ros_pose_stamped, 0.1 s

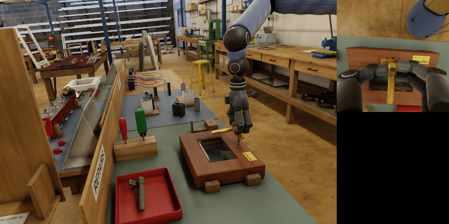R 565 -306 64, -1 0 -100, -35 94 0, 16, tips 0 -20 158, 15 18 159, -15 17 160. Base. Camera 615 600 494, 23 -91 -35, -97 -21 -9
pose: {position: {x: 0.5647, y: -0.3061, z: 0.0643}, orientation: {x: 0.178, y: -0.984, z: -0.001, w: 0.003}}
gripper: {position: 0.0155}
thumb: {thumb_x: 0.0000, thumb_y: -0.0204, thumb_z: 0.1578}
index: {index_x: 0.0152, index_y: 0.0177, index_z: 0.1594}
middle: {middle_x: -0.0152, middle_y: 0.0175, middle_z: 0.1598}
base: {forward: 0.0000, left: 0.0000, turn_left: 0.000}

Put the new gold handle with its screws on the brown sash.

pose: {position: {x: 0.5652, y: -0.3043, z: 0.0599}, orientation: {x: 0.183, y: -0.983, z: -0.001, w: -0.001}}
gripper: {position: 0.0008}
thumb: {thumb_x: 0.0000, thumb_y: -0.0029, thumb_z: 0.1484}
index: {index_x: 0.0152, index_y: 0.0023, index_z: 0.1517}
middle: {middle_x: -0.0152, middle_y: 0.0015, middle_z: 0.1522}
